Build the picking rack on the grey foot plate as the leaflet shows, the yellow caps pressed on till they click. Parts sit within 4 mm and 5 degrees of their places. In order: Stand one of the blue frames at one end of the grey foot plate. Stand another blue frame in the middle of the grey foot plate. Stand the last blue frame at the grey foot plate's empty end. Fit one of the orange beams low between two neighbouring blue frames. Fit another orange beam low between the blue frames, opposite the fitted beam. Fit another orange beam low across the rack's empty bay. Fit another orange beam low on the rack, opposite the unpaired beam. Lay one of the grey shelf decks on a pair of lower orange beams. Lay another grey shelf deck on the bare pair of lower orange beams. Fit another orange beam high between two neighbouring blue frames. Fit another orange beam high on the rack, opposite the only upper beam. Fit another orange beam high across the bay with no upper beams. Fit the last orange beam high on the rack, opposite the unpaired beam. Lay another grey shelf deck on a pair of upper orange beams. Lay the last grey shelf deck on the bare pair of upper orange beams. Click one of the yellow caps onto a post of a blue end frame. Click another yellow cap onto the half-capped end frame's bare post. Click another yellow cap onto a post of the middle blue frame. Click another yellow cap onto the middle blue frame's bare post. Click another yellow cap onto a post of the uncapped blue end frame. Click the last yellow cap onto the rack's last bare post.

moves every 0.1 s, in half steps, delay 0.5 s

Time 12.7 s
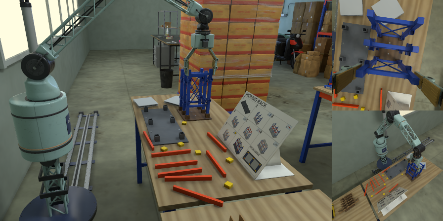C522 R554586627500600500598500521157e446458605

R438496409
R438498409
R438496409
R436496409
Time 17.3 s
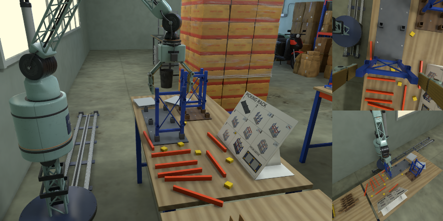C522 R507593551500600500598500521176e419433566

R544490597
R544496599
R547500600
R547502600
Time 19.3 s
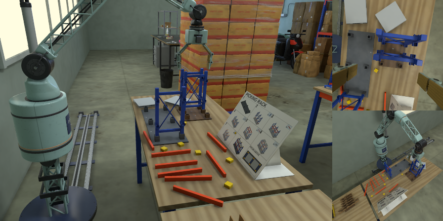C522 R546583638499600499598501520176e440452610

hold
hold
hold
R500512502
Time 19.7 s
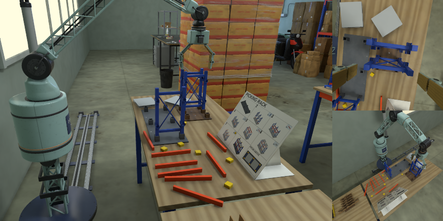C522 R550584646500600499598501521176e444458615

R500522502
R502532500
R500532500
R500532500
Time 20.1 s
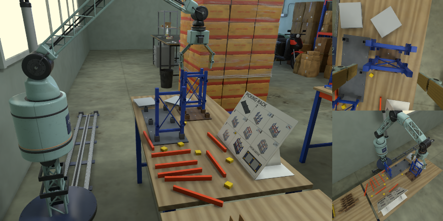C522 R550584647500600499598500521176e444458615

R500530500
R500524500
R500514500
R500506500
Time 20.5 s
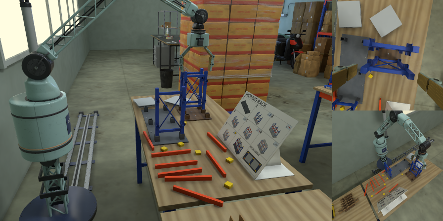C522 R550589647500600499598500521176e445459616

R500502500
hold
R500498500502498500471
hold
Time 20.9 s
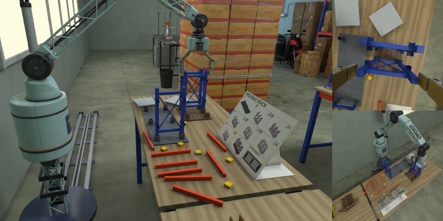C522 R550595647500600500598500521176e447461616

R500500500500500500500
hold
hold
hold
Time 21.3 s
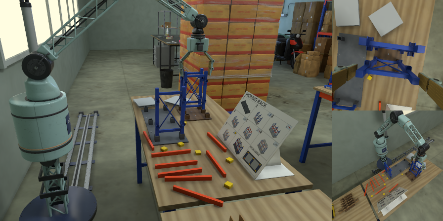C522 R550595647500600500598500521176e447461616

hold
hold
R500484500
R500466500
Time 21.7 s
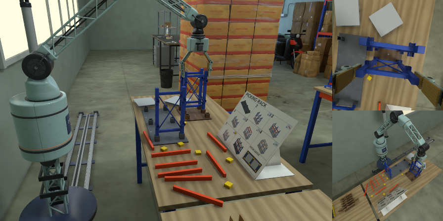C522 R550595647500600500598500521158e447461616

R500444500
R496436496
R481448486
R462468473
R438488457
R421496442500498502500
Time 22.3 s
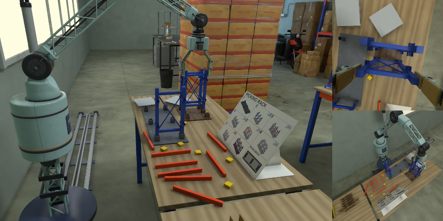C522 R550592647500600500598500521157e446460616

R410496435
R408492431
R408492431
R410494429
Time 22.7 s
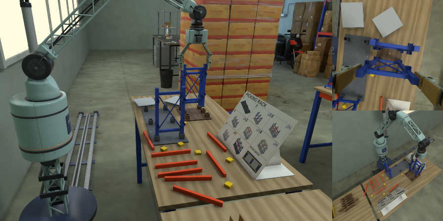C522 R546582644501600500598499521157e440453613

R414496427
R416500427
R424502434
R435504445
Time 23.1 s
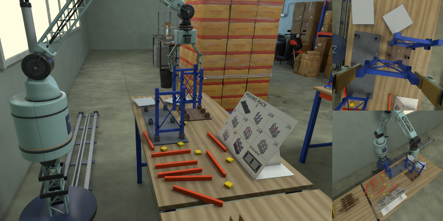C522 R528582631503600502597497522157e426439605

R448504456497502506500
R459506467
R474504478
R485502485
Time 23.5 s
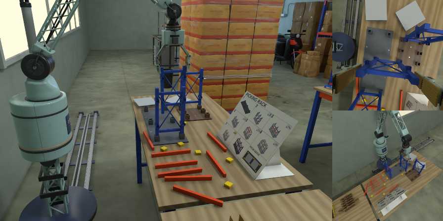C522 R509582616503600501597497522157e413429597

R493502493
hold
hold
hold
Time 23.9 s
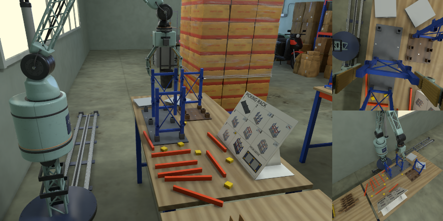C522 R497584607501600501598499521157e406424592

hold
hold
R500504502
R500510502
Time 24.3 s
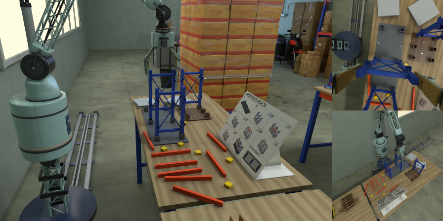C522 R495584604500600500598500521157e405424591

R500514502
R500514500
R500520500
R500526500
R500528500
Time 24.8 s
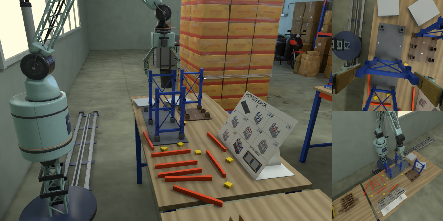C522 R495585605500600500598500521157e406424592

R500524500
R500518500
R500510500
hold
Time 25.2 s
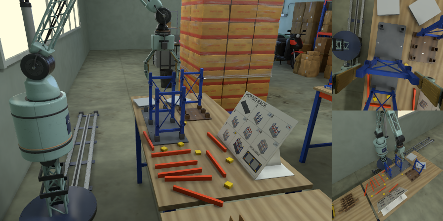C522 R495589605500600500598500521157e408426592

hold
R500500500500500500518
hold
hold
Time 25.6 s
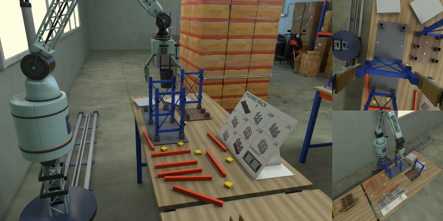C522 R495595605500600500598500521157e411428593

hold
hold
hold
hold
hold
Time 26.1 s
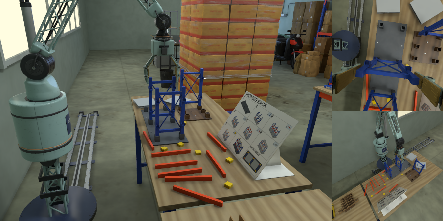C522 R495595605500600500598500521159e412428593

R500486500
R500470500
R502452502
R507444509
R522450528
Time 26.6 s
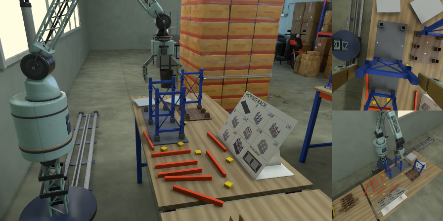C522 R495595605500600500598500521176e412428593

R540462549
R558480569
R565492581
R569498585
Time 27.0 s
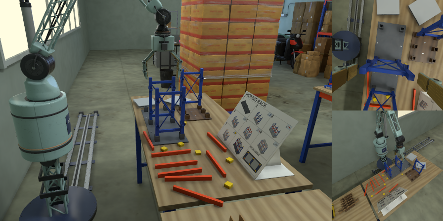C522 R496588605500600500598500521176e408426592

R571502584
R569504585
R569506585
R569506587
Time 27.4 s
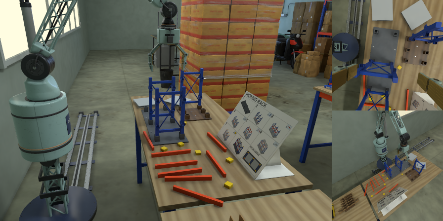C522 R505580616500600500598500521176e409427596

R569508585
R567508583
R567510579
R558512571
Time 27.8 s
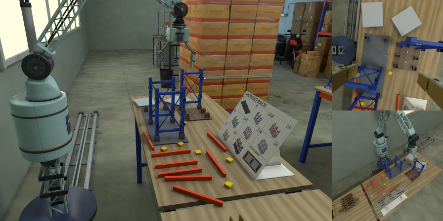C522 R519580634499600499598502521176e421435606

R549514562
R538514549
R531512540
R522508526
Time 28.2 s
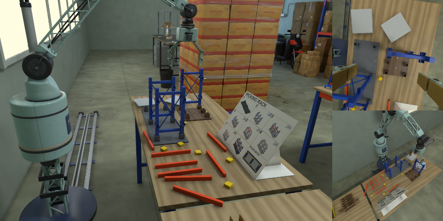C522 R534581652498600499598502521176e432446616

R513504515
R504504506
hold
hold
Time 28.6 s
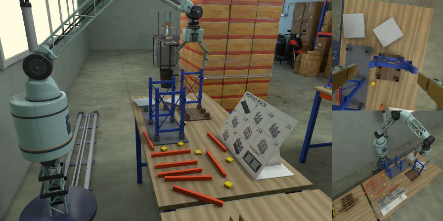C522 R543583664498600499598502521176e440457624

hold
R500510500
R500524502
R500532502
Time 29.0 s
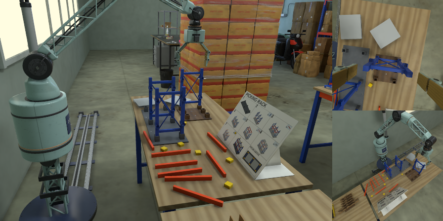C522 R546584667499600500598501521176e443460626

R500532500
R500530500
R502530500
R500526500
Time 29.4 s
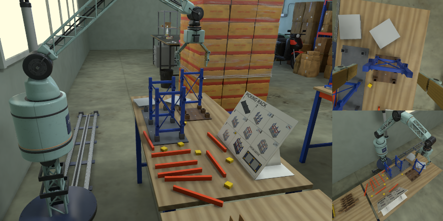C522 R546585667500600500598500521176e442460626

R500516500
R500506500
hold
R500500500500500500471
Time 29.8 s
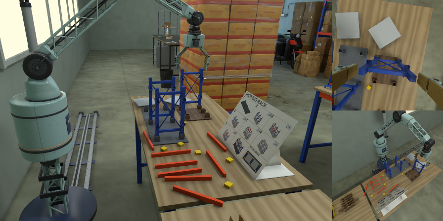C522 R546592667500600500598500521176e444462626

hold
hold
hold
R500500500
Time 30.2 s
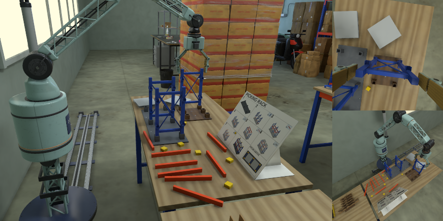C522 R546595667500600500598500521176e445463627

hold
hold
hold
R500486500
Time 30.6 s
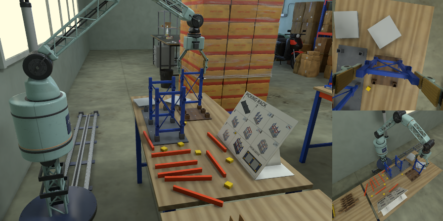C522 R546595667500600500598500521157e445463627

R500470500
R500448500
R496436498
R480440496
R459454495
R433476492
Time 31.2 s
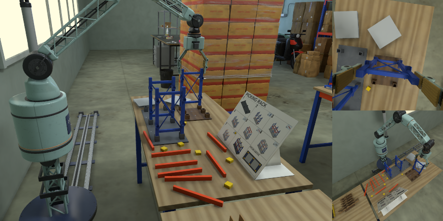C522 R546595667500600500598500521157e445463627

R411488487
R397494487
R393496487
R395500487
